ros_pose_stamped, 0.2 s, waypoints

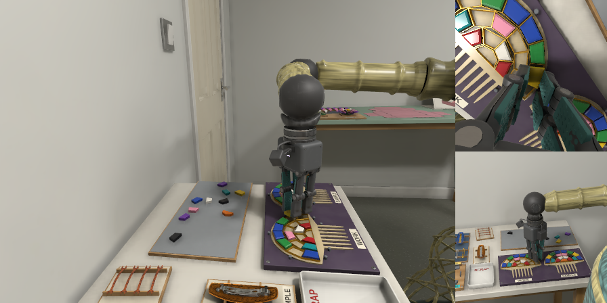R 633 188 49, 0 0 -100, 56 -83 0, 17. Camera 689 742 338, 16 -94 -29, -99 -15 -4
pose: {position: {x: 0.6326, y: 0.1880, z: 0.0485}, orientation: {x: 0.955, y: 0.295, z: 0.000, w: 0.002}}
gripper: {position: 0.0168}

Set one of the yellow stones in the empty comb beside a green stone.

pose: {position: {x: 0.6327, y: 0.1875, z: 0.0467}, orientation: {x: 0.956, y: 0.294, z: 0.000, w: 0.002}}
gripper: {position: 0.0136}
